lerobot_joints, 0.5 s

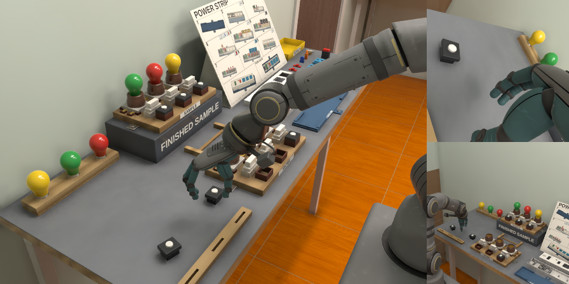R joints -24 0 -4 122 13 23 -19, 441 171 71, -1 -1 -100, 87 49 -1, 45, tips 13 11 105, 20 68 106, 5 68 105. Torso joints 411. Base. Camera 119 680 578, 44 -71 -54, -85 -53 0
{"j1.pos": -24.0, "j2.pos": -0.2, "j3.pos": -3.7, "j4.pos": 121.7, "j5.pos": 13.1, "j6.pos": 23.0, "j7.pos": -19.4, "grip.pos": 55, "thumb_x.pos": 13.0, "thumb_y.pos": 10.6, "thumb_z.pos": 104.8, "index_x.pos": 20.1, "index_y.pos": 67.6, "index_z.pos": 105.5, "middle_x.pos": 5.2, "middle_y.pos": 68.2, "middle_z.pos": 105.3, "t1.pos": 410.9, "forward.pos": 0.0, "left.pos": 0.0, "turn_left.pos": 0.0}

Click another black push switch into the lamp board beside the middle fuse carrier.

{"j1.pos": -21.6, "j2.pos": 19.9, "j3.pos": 4.2, "j4.pos": 99.7, "j5.pos": 39.0, "j6.pos": 38.6, "j7.pos": -69.4, "grip.pos": 56, "thumb_x.pos": 13.1, "thumb_y.pos": 10.4, "thumb_z.pos": 104.8, "index_x.pos": 20.2, "index_y.pos": 67.6, "index_z.pos": 105.5, "middle_x.pos": 5.2, "middle_y.pos": 68.4, "middle_z.pos": 105.4, "t1.pos": 410.9, "forward.pos": -0.1, "left.pos": -0.1, "turn_left.pos": 0.0}
